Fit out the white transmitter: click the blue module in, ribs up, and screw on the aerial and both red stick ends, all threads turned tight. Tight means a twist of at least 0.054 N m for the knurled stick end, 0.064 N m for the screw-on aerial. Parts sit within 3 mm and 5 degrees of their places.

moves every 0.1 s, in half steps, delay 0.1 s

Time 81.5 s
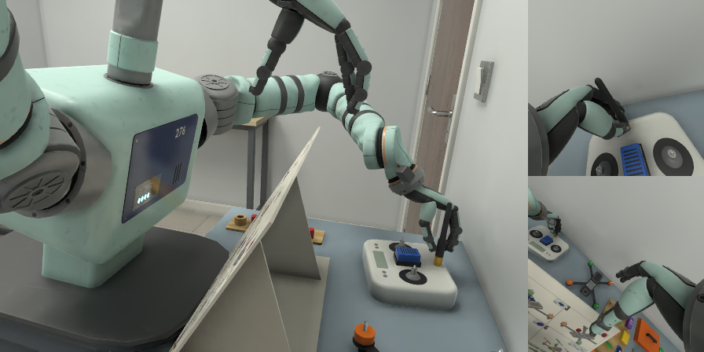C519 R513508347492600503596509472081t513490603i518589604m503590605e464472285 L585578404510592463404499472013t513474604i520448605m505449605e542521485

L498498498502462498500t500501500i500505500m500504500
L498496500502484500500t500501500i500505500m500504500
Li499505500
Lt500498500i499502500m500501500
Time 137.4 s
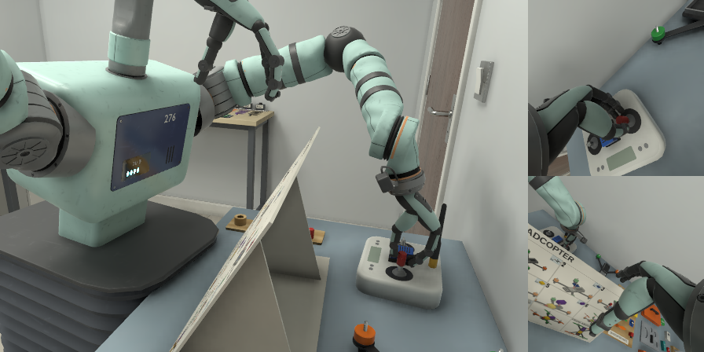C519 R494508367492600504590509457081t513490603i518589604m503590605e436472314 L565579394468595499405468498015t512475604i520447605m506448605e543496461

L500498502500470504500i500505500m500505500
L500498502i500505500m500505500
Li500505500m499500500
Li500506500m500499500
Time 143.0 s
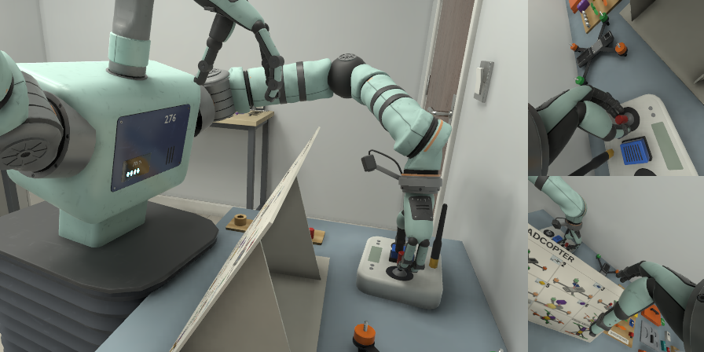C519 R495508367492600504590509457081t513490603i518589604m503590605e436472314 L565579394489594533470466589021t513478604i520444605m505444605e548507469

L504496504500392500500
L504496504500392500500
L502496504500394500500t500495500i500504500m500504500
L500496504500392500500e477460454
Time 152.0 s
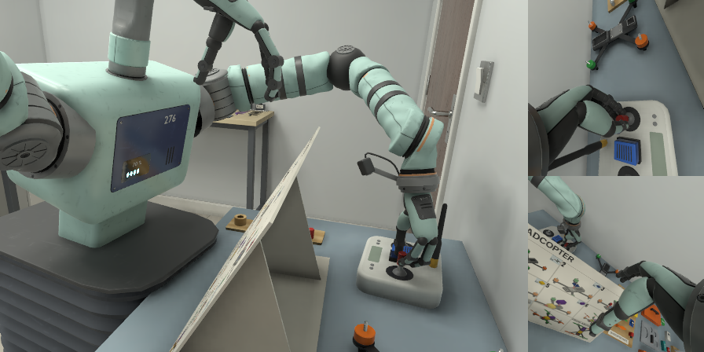C519 R494508367492600504590509457081t513490603i518589604m503590605e436472314 L565579395496594534487466593008t514471604i521451605m505451605e548509470

L492500503500608502500e507544488
L494500506500608500500e505540478
L494500506502608500500
L493500508502606500500t498488495
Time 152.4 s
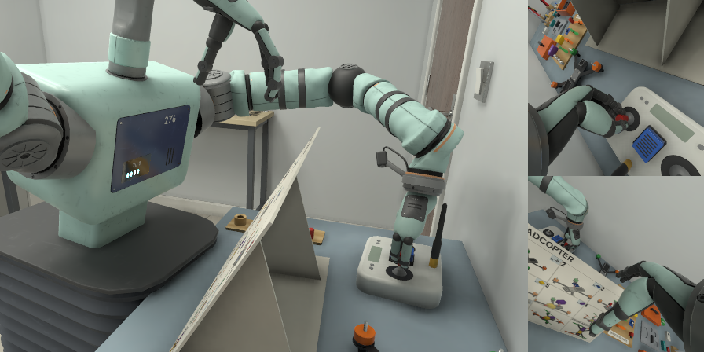C519 R494508367492600504590509457081t513490603i518589604m503590605e436472314 L565579395522594526559466573007t514471604i521451605m505451605e550518467

L495500508502606500500
L497498508502606500500e497518462
L497498510502606500500e494512466
L497498510502608500500e494512470
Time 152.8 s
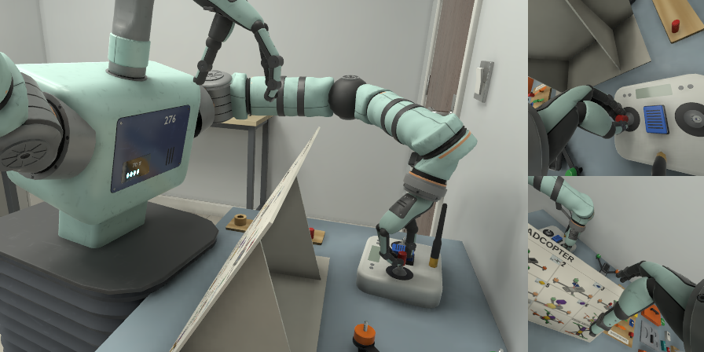C519 R495508367492600504590509457081t513490603i518589604m503590605e436472314 L564579395534594499594466498008t512472604i520452605m505451605e549522461

L499498508500608498500e496512474
L502498506500606498500
L502498506502606498500
L504498506500606498500
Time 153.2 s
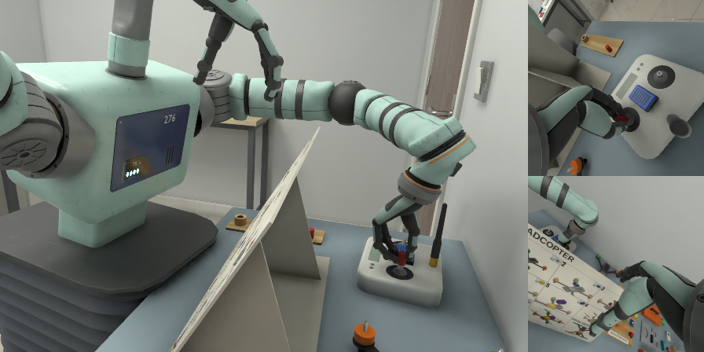C519 R494508367492600504590509457081t513490603i518589604m503590605e436472314 L565579396525594477569466436008t512472604i520452605m505451605e548524458

L504498504500606500500
L504498504500602500500
L504498502500588498500
L502498500500566498500t500490497i499505498m500504498
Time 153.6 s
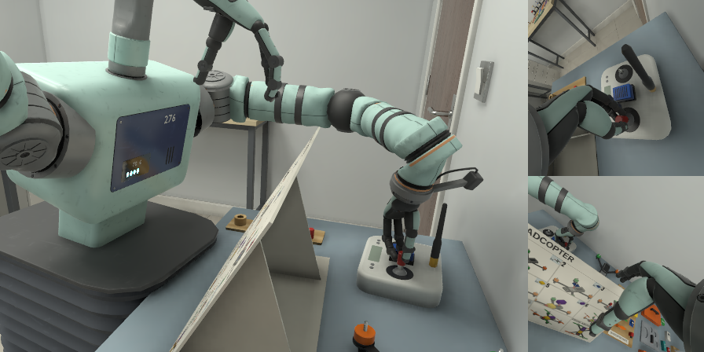C519 R495508367492600504590509457081t513490603i518589604m503590605e436472314 L565580396502594466507466406008t512472604i520453605m505451605e549529459

L500498500500534500500t500496499i500502499m500501499
L500498502498508500500t500501500i500499500m500499500
L498498502498494498500i500499500m500499500
L496496502500484498500t500502500i500498500m500498500
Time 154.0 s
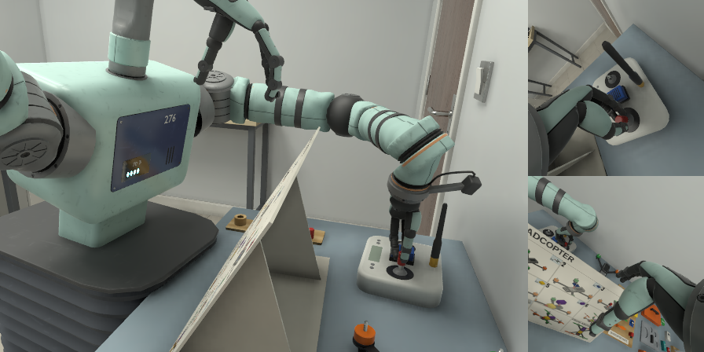C519 R495508367492600504590509457081t513490603i518589604m503590605e436472314 L565580396498594466494466406011t511474604i521451605m505450605e549530459

L496496502500468500500t500502500i500497500m500497500
L496496500498450500500t501504500i500493500m500495500
L494496500498426500500
L492496499500404500500t501501500i499496500
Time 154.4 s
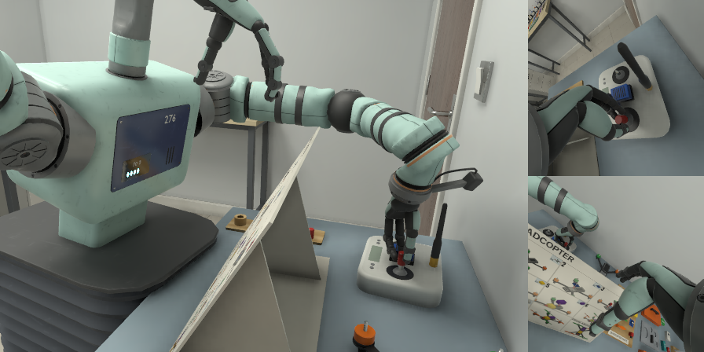C519 R495508367492600504590509457081t513490603i518589604m503590605e436472314 L565580396511594467529466411019t512477604i521446605m505446605e549527458

L494496500500396500500m500498500
L494496498500394500500
L494496498500394500500
L496496498498394500500
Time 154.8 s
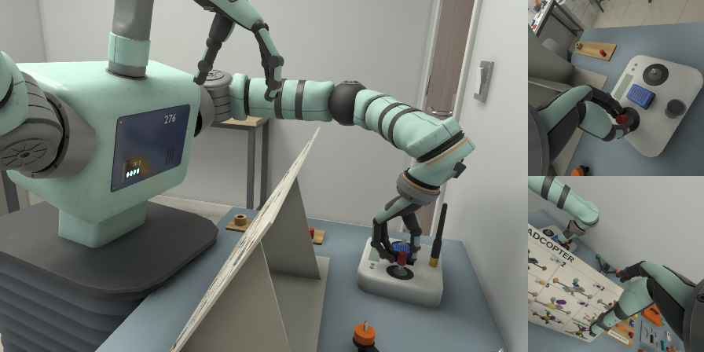C519 R495508367492600504590509457081t513490603i518589604m503590605e436472314 L565579395531594486585466459020t512477604i520444605m505444605e548523458

L498496496498394500500
L498498496500394500500
L500498498500394500500e503486522
L500496498498394500500
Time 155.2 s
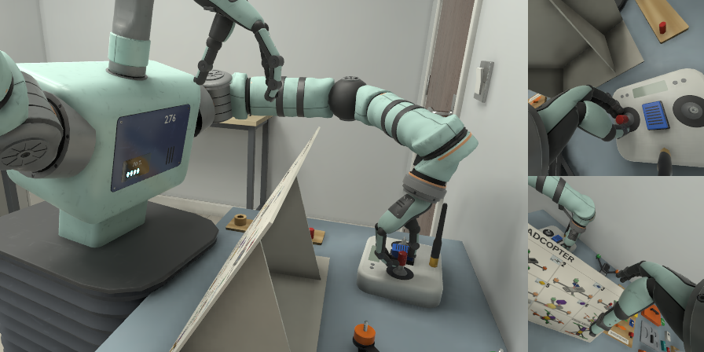C519 R495508367492600504590509457081t513490603i518589604m503590605e436472314 L565580395532594513587465534020t512477604i520444605m505444605e549521463

L500496498498394500500
L502498498498394500500
L504498498498394500500e499468518
L504496498498394500500
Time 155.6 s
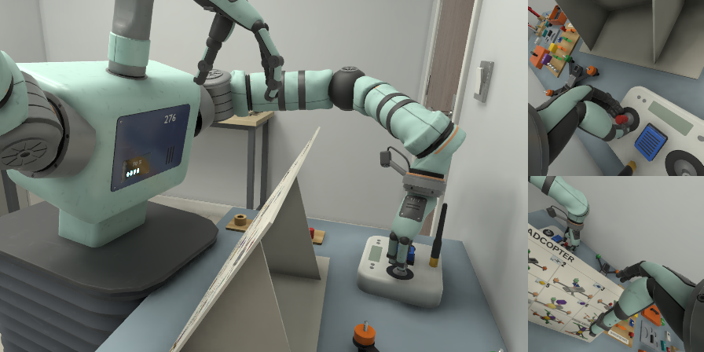C519 R495508367492600504590509457081t513490603i518589604m503590605e436472314 L565580395513594532535465587020t512477604i520444605m505444605e549515469

L502494500500394500500
L502496500500394500500
L504498502498392500500
L502496504498392500500e485450479
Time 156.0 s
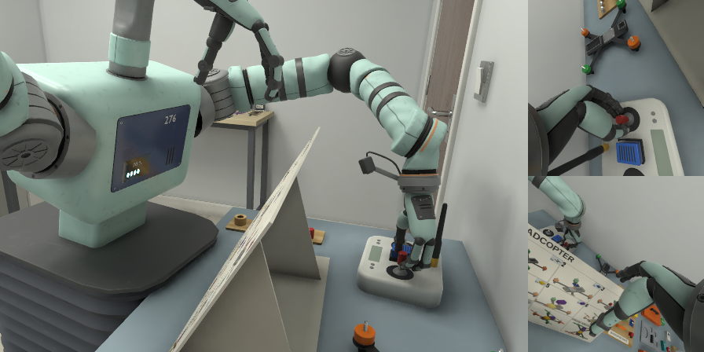C519 R495508367492600504590509457081t513490603i518589604m503590605e436472314 L565580395483594530452466581020t512477604i520444605m505444605e547505469

L502496504500394500500
L502496504500394500500t500497500i500502500m500501500
L500498506500392500500t500495500i500504500m500504500
L500496506500396498500e477464452
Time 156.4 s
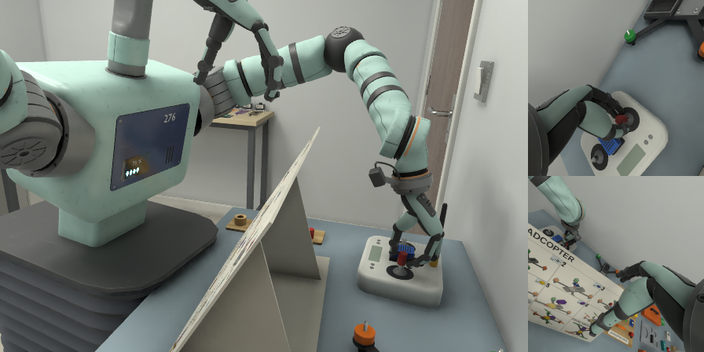C519 R494508367492600504590509457081t513490603i518589604m503590605e436472314 L565580395467594511411465530017t512475604i520446605m505445605e543495462

L500496504500416498500t500496500i500504500m500504500
L500496504500440500500t500501500i500504500m500504500
L500496504500466500500t501501500i500504500
Li500504500m500504501
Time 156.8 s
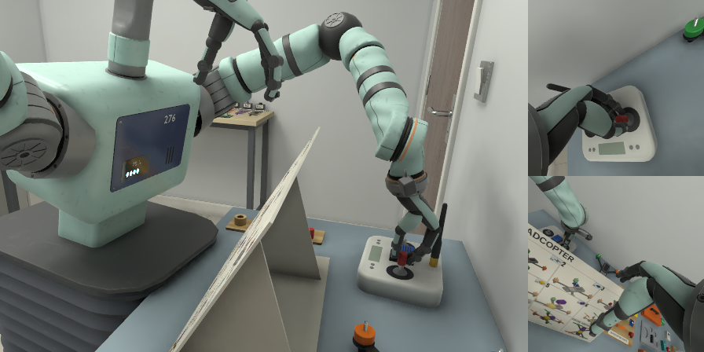C519 R494508367492600504590509457081t513490603i518589604m503590605e436472314 L566579395466594495407466485012t512475605i520451605m505450605e540490456

Li500505500m500504500
Li500499500m500505500
L496498500500504500500t501495499i500501499m500501499
L496498500500528500500t501490497i499504498m500503498
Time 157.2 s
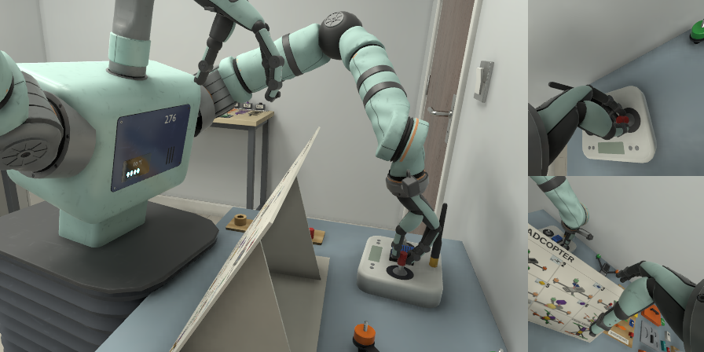C519 R495508367492600504590509457081t513490603i518589604m503590605e436472314 L566579395466594496407466489010t513474604i520452605m505452606e540490456

L496498500500556500500t501485496i499507498m500505497
L498498498500580500500t501489497i499506498e520530531
L498500498498598500500t500491497
L496498498498604502500
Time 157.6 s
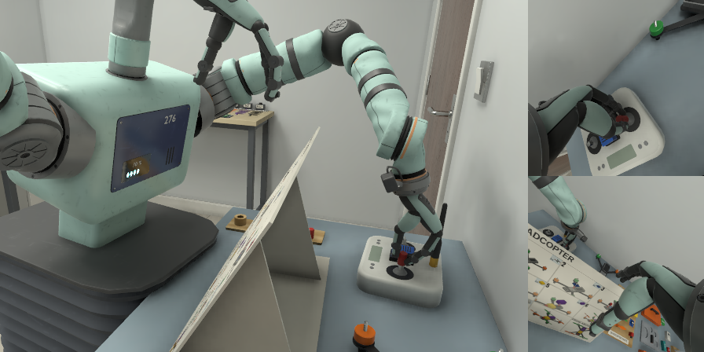C519 R495508367492600504590509457081t513490603i518589604m503590605e436472314 L566580395471594517418466547008t513473604i521452605m505452605e544496464

L496498498500606502500t500489497
L494498498500608500500t501488496i498506498m500506497e516548523
L492498499500608500500
L492498501500606500500
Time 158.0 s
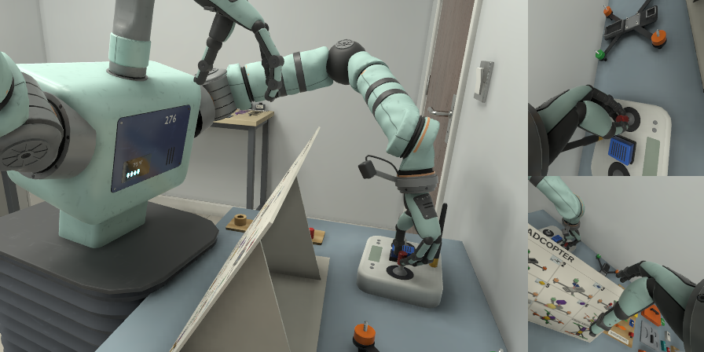C519 R495508367492600504590509457081t513490603i518589604m503590605e436472314 L565580395490594533469466589008t513473604i520452605m505452605e548506470

L492498503500606502500t500488496i498507497
L494498504500606502500
L494498504500608500500
L494498506500608498500e502532472
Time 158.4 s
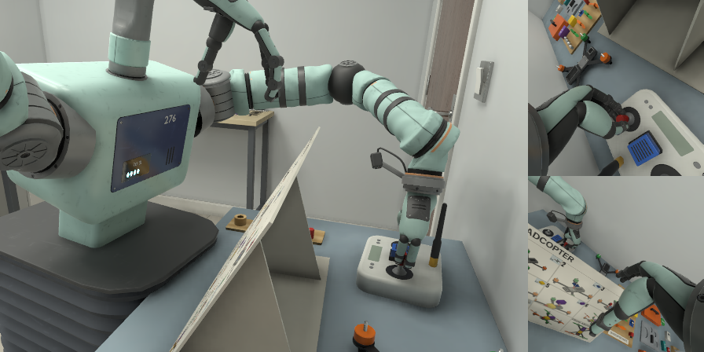C519 R494508367492600504590509457081t513490603i518589604m503590605e436472314 L565580395519594528552466579008t513472604i520452605m505452605e549516469

L494498506502606500500
L495498508502606500500
L497498508500608500500
L499498508500606498500
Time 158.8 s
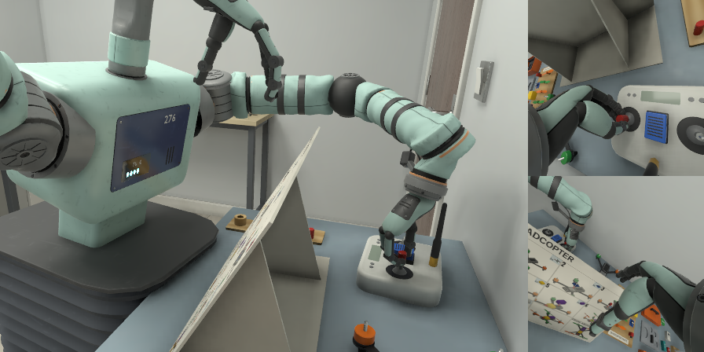C519 R494508367492600504590509457081t513490603i518589604m503590605e436472314 L565580395533594505593467516008t513472604i520452605m505452605e549522463

L499498508500606498500e496508470
L499498508502606498500
L502498506502606498500
L504498506500606500500
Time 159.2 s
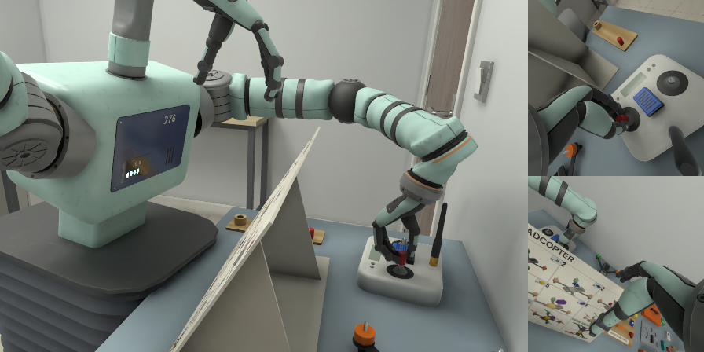C519 R494508367492600504590509457081t513490603i518589604m503590605e436472314 L565580396529594482581466452008t513472604i520452605m505452605e549524458

L504498506500606500500
L504498504500606498500
L504498502500604498500
L504498502500588498500
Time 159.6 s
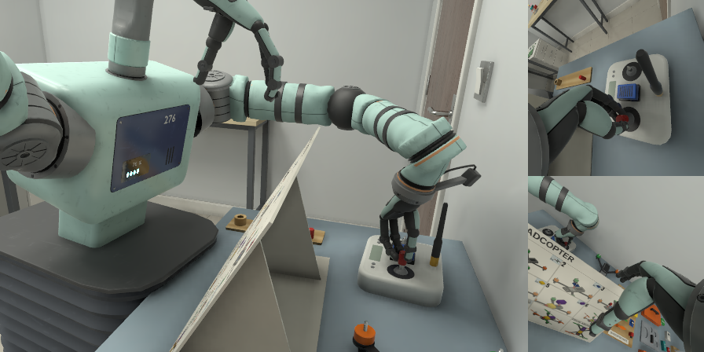C519 R494508367492600504590509457081t513490603i518589604m503590605e436472314 L565580396507594467521466408008t513472604i520452605m505452605e549528459

L502496500500566500500t499491497i499506498m500504498
L500498500500536500500t500497499i500502499m500501499
L500498500498508498500t500501500i500499500m500499500
L498498500498492500500t500501500i500499500m500499500
